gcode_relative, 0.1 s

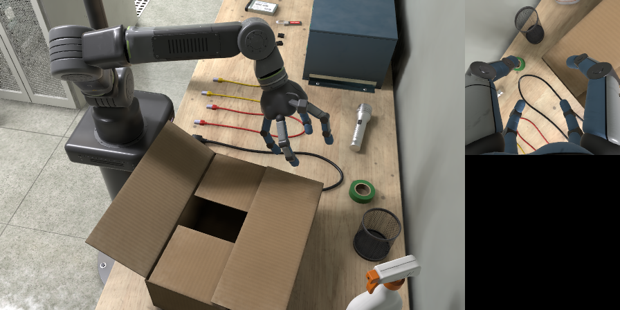R 565 -196 1099, 48 -25 -84, -86 7 -51, 106, tips 0 -61 147, 61 0 147, 0 61 147, -61 0 147. Camera 540 -846 1785, -13 65 -75, 98 20 0

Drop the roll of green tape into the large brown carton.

G91 G1 X20.7 Y7.3 Z-10.2 A-2.5 B-0.9 C2.2 S106.7
